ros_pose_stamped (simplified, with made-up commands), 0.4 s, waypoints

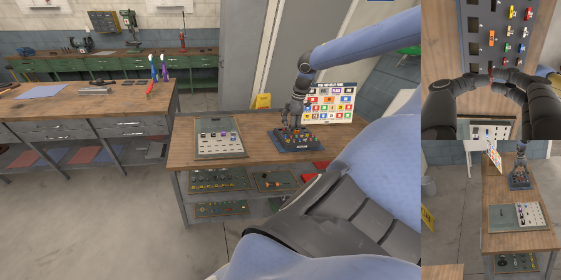R 422 -842 99, -1 1 -100, -84 54 1, 2, tips 0 -13 158, 15 11 160, -15 11 160. Base. Head -37 40. Camera 120 -61 612, 61 -46 -65, -61 -80 0
pose: {position: {x: 0.4221, y: -0.8421, z: 0.0990}, orientation: {x: 0.479, y: -0.878, z: -0.007, w: 0.001}}
gripper: {position: 0.0018}
thumb: {thumb_x: 0.0000, thumb_y: -0.0133, thumb_z: 0.1583}
index: {index_x: 0.0152, index_y: 0.0109, index_z: 0.1597}
middle: {middle_x: -0.0152, middle_y: 0.0109, middle_z: 0.1595}
base: {forward: 0.0000, left: 0.0000, turn_left: 0.000}
head: {pan: -0.650, tilt: 0.700}

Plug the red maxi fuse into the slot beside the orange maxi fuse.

pose: {position: {x: 0.4187, y: -0.8500, z: 0.0829}, orientation: {x: 0.479, y: -0.878, z: -0.005, w: 0.004}}
gripper: {position: 0.0000}
thumb: {thumb_x: 0.0000, thumb_y: 0.0031, thumb_z: 0.1455}
index: {index_x: 0.0152, index_y: -0.0037, index_z: 0.1510}
middle: {middle_x: -0.0152, middle_y: -0.0032, middle_z: 0.1515}
head: {pan: -0.648, tilt: 0.701}
